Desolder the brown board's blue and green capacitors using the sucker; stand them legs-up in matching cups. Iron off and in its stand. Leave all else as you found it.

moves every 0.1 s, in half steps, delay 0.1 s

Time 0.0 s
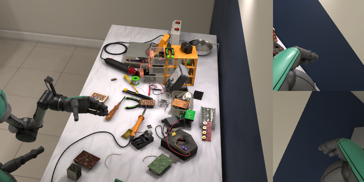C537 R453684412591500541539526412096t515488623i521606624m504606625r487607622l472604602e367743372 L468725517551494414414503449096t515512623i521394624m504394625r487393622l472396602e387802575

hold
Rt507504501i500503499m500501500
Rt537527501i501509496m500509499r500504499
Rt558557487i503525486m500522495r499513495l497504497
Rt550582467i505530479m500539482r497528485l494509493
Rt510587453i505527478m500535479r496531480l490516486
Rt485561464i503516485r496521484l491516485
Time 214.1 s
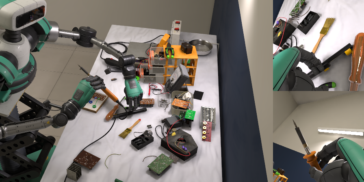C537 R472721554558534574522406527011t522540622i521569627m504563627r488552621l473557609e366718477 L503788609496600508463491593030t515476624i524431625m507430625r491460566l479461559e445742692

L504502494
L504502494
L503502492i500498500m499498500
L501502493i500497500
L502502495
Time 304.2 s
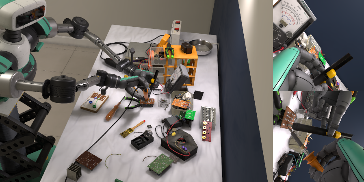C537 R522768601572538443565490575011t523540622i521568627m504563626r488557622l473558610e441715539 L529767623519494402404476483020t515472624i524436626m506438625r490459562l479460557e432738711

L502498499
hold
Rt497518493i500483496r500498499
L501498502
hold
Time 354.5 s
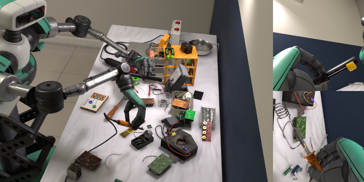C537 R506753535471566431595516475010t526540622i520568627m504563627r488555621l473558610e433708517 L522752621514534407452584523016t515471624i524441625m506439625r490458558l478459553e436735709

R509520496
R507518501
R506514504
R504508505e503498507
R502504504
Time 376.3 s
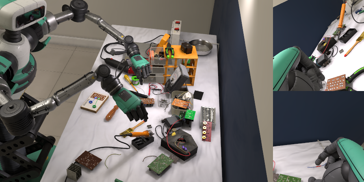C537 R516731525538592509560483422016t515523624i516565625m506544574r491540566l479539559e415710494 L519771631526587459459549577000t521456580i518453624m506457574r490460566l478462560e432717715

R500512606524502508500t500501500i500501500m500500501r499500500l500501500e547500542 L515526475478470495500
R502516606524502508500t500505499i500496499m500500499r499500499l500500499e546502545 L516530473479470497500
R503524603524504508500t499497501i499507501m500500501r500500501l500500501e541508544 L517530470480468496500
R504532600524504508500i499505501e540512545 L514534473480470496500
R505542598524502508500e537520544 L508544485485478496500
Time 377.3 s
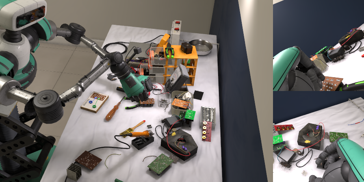C537 R518748576527586544555524420014t515526624i515567625m506544575r490540566l478539560e433717515 L525786623546575453439565544000t521456580i518453624m506457574r490460566l478462560e427747711

R508568585520502506500 L499500498
R509570582520504506500
R508574576518504505500
R507580570512502503500e511536550
R509586560507500501500e508534549
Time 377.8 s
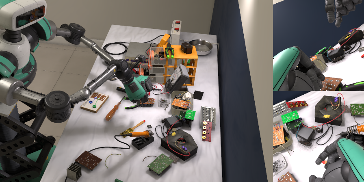C537 R520769601523578559550542425014t515526624i515567625m506544575r490540566l478539560e438729531 L525786623546575453439566544000t521456580i518453624m506457574r490460566l478462560e427747711

R509588551e506534548
R506578539
R500558529
R500530513
R500510504
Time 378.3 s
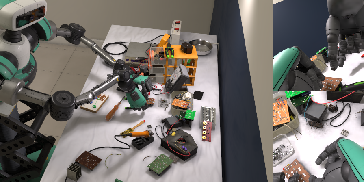C537 R521787612523576560550544425014t515526624i515567625m506544575r490540566l478539560e439736540 L525786623546575453439566544000t521456580i518453624m506457574r490460566l478462560e427748711

hold
hold
hold
R498502501 L499500503
R499506503 L499502507
R498510505 L498504510
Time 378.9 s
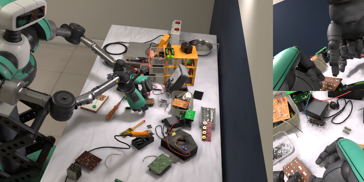C537 R521789612523576560550544425014t515526624i515567625m506544575r490540566l478539560e438736540 L525786623546575453439566544000t521456580i518453624m506457574r490460566l478462560e427748711

R500508504 L498504510
R500508504
R499508503
R499508503
R500498500
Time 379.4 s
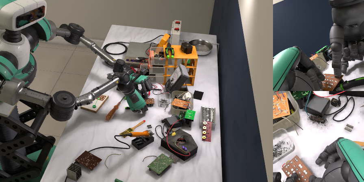C537 R521791614523576560550544425015t515526624i515567625m506544575r490540566l478539560e438737542 L525786625546575453439566544000t521456580i518453624m506457574r490460566l478462560e426748711

R500498500
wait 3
Rt500501500
Rt500499500i500502500
R499500503t500493500i500507500 L500504500
R498498505t500491500 L500508500
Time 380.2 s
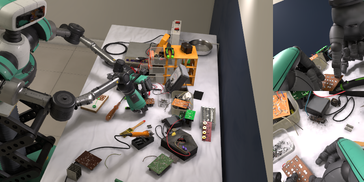C537 R521791614523576560550544425014t515526624i515567625m506544575r490540566l478539560e438737542 L525786625546575453439566544000t521456580i518453624m506457574r490460566l478462560e426748711

R500498509 L498510501
R501498511t500498500 L498510501
R501498511t500501500i500502500 L500510500
R499498512501500502500 L500510500i500501500
R500500496500500500500i500501500 L500498500
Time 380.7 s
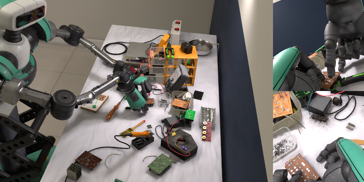C537 R521791616523576560550544425025t515518624i515574625m506544575r490540566l478539560e439737544 L525788625547575453439566544000t521456580i517452624m506457574r490460566l478462560e425750711

Li500501500
Ri500499500
hold
Li499499500
Ri499500500
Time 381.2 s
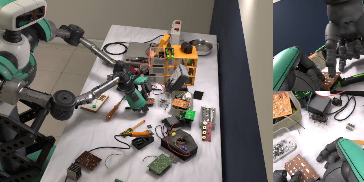C537 R521791615523576560550544425025t515519624i515574625m506544574r490540566l478539560e438738543 L525788625546575453439566544000t521456580i517453624m506457574r490460566l478462560e425750711

R498500505501500502500 Li499500500
R499498516 Li499498501
R498498523i500501500 Li500499500
R498498523 Li500501500
R499498521
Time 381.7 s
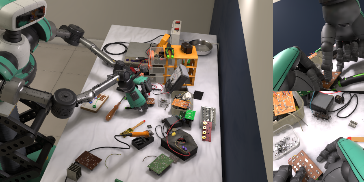C537 R521790618522576560550544426025t515519624i515574625m506544574r490540566l478539560e439737546 L525788625546575453439566544000t521456580i517452624m506457574r490460566l478462560e425750711

R499500512
R499500507
R499500507
R499498507
R500498509i500499500e503490507
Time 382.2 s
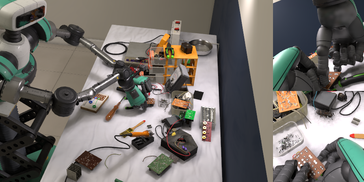C537 R521790621523576560550544425023t515521624i515575625m506544574r490540566l478539560e439737549 L525788625546575453439566544000t521456580i517452625m506457574r490460566l478462560e425750711

Rt500498500e503488507
R500500504t501496501
hold
R499500503t502495501 Lt501500500
hold
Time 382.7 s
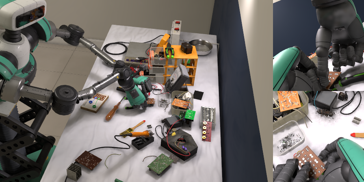C537 R521790622523576560550544425023t514521624i515574625m506544574r490540566l478539560e439736549 L525788625546575453439566544000t520456581i517452625m506457574r490460566l478462560e425749711

R501498497t502495501
R501496484t502494501
R502496472499496498500t502503500i500496500 Lt501499499
R504496471501484493500t501511500i500490500
R506498480503472488500t500514499i500488500 L498500501
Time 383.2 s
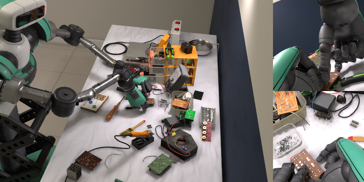C537 R521790618522576561552543427023t516520625i515572625m506544574r490540566l478539560e439736546 L525788625546575453439566544000t521456580i517452625m506457574r490460566l478462560e425749711

R506498486503468483500t500505499i501496499 L499502503
R505498491503466483500i500499500 L499502507t499500500
R505498493503466483500t500499500i500499500e493502461 L499502507
R505498493505466482500t501508498i501490498m500500498r500500499l501500499e492502466 L499502507i500501499
R505498493505466482500t501517495i502482494m500500497r500500497l501500497e492504469 L499504507
